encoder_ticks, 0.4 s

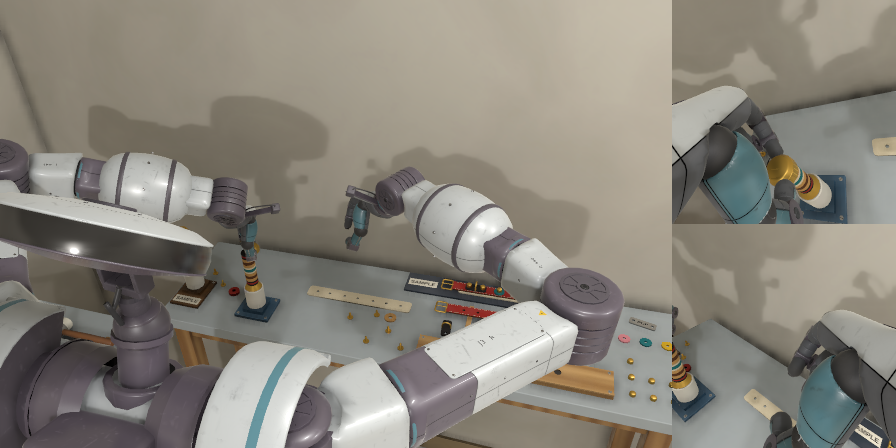R joints 106 49 -85 102 82 -47 45, 760 -67 1096, -13 41 -90, 94 33 1, 29, tips 24 24 133, 25 93 135, 9 54 92. L joints 129 44 -118 114 59 -77 104, 720 178 1044, 0 -1 -100, -90 -44 1, 15, tips 25 -33 133, 26 -82 135, 9 -55 79. Torso joints 497. Camera -344 -437 1934, 78 28 -57, 29 -95 -7
3249,2601,1077,3212,2983,1510,2555,29,24,24,133,25,93,135,9,54,92,3515,2545,711,3350,2714,1178,3229,15,25,-33,133,26,-82,135,9,-55,79,497

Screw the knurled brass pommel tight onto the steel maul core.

3244,2601,1075,3210,2984,1513,2553,29,24,24,134,25,93,135,9,54,92,3515,2587,695,3331,2706,1182,3216,0,25,-39,131,27,-73,132,9,-55,79,499
